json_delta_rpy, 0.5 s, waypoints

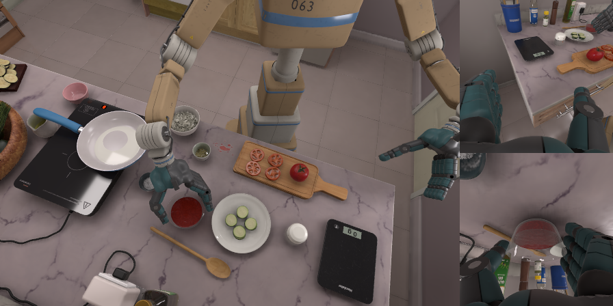R 652 -443 62, 52 24 -82, -41 91 1, 114, tips 0 -71 180, 43 69 183, 14 69 183, -14 69 183, -43 69 183. L 580 326 108, 56 -64 -52, -74 -67 3, 156, tips 0 97 180, 43 -93 183, 14 -93 183, -14 -93 183, -43 -93 183. Camera 897 -348 879, -47 7 -88, 6 100 5

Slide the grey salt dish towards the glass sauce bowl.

{"right": {"position": {"x": -0.4, "y": 0.1, "z": 0.9}, "rotation": {"roll": -0.1, "pitch": 0.0, "yaw": 0.0}, "grip": 0.86, "thumb": {"thumb_x": 0.0, "thumb_y": -11.4, "thumb_z": 0.3}, "index": {"index_x": 0.0, "index_y": 9.0, "index_z": 0.0}, "middle": {"middle_x": 0.0, "middle_y": 8.5, "middle_z": 0.0}, "ring": {"ring_x": 0.0, "ring_y": 9.6, "ring_z": 0.2}, "little": {"little_x": 0.0, "little_y": 8.5, "little_z": 0.0}}, "left": {"position": {"x": -0.3, "y": 0.3, "z": 0.0}, "rotation": {"roll": 0.0, "pitch": -0.1, "yaw": 0.0}}}
